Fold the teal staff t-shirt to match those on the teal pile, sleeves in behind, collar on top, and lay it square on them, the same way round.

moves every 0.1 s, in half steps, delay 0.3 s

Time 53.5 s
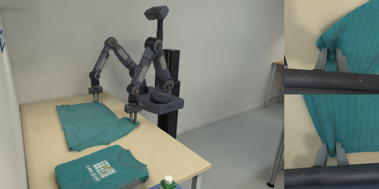C519 R402655653501600500412501453018e432534691 L486655559501600500411501454018e517527579

R497504501500500500497 L498504499500498500497
R496504500 L496502499
R496504499 L496502499
R496504499 L496504499
hold
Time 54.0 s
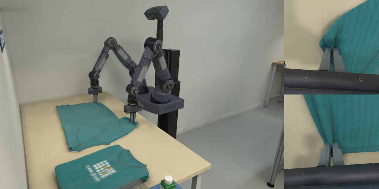C519 R401655652500600500412500453005e432535691 L485655559501600500412501453005e517527579

L498502499
hold
hold
L502504501
hold
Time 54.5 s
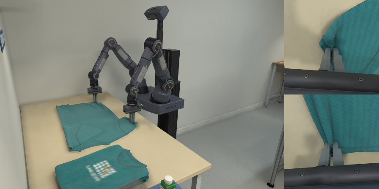C519 R401655652500600500412500453005e431535690 L484655558501600500412501453004e516528578

L502502501
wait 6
R500502500 L500500500
R500498500501500498500 L498488499499500502500
R498494499 L493474497499502504500
R497488501501500496500 L491460496
R498484499502500494500 L488454493
R496482499503500493500 L482452491
R494484498503500493500 L477452487499500502500
